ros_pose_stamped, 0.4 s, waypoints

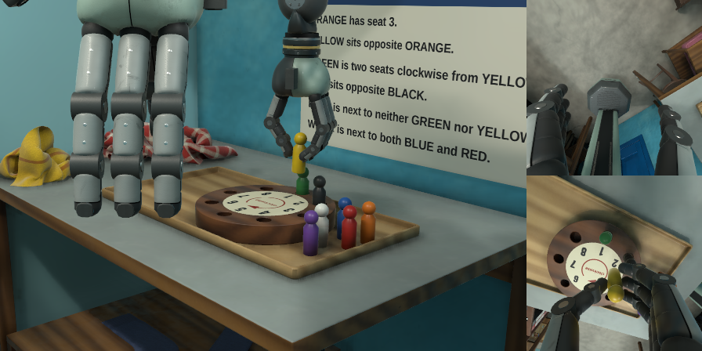R 353 -652 130, 0 0 -100, -94 34 0, 18, tips 0 -18 144, 23 15 146, 0 18 147, -23 15 146. L 484 -31 253, 0 0 -100, 0 -100 0, 126, tips 0 76 145, 23 -74 147, 0 -74 147, -23 -74 147. Camera 404 419 359, 1 -97 -25, -100 -1 1
right_pose: {position: {x: 0.3534, y: -0.6518, z: 0.1300}, orientation: {x: -0.574, y: 0.819, z: 0.001, w: 0.002}}
right_gripper: {position: 0.0181}
right_thumb: {thumb_x: 0.0000, thumb_y: -0.0178, thumb_z: 0.1445}
right_index: {index_x: 0.0230, index_y: 0.0151, index_z: 0.1457}
right_middle: {middle_x: 0.0000, middle_y: 0.0180, middle_z: 0.1471}
right_ring: {ring_x: -0.0230, ring_y: 0.0151, ring_z: 0.1457}
left_pose: {position: {x: 0.4845, y: -0.0306, z: 0.2530}, orientation: {x: -1.000, y: 0.000, z: 0.001, w: 0.001}}
left_gripper: {position: 0.1261}
left_thumb: {thumb_x: 0.0000, thumb_y: 0.0757, thumb_z: 0.1449}
left_index: {index_x: 0.0230, index_y: -0.0741, index_z: 0.1465}
left_middle: {middle_x: 0.0000, middle_y: -0.0741, middle_z: 0.1465}
left_ring: {ring_x: -0.0230, ring_y: -0.0741, ring_z: 0.1465}

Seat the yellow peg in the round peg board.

right_pose: {position: {x: 0.4348, y: -0.6972, z: 0.1087}, orientation: {x: -0.574, y: 0.819, z: -0.003, w: 0.003}}
right_gripper: {position: 0.0036}
right_thumb: {thumb_x: 0.0000, thumb_y: -0.0148, thumb_z: 0.1430}
right_index: {index_x: 0.0230, index_y: 0.0154, index_z: 0.1455}
right_middle: {middle_x: 0.0000, middle_y: 0.0130, middle_z: 0.1451}
right_ring: {ring_x: -0.0230, ring_y: 0.0154, ring_z: 0.1455}
left_pose: {position: {x: 0.4844, y: -0.0302, z: 0.2531}, orientation: {x: -1.000, y: -0.001, z: 0.001, w: 0.001}}
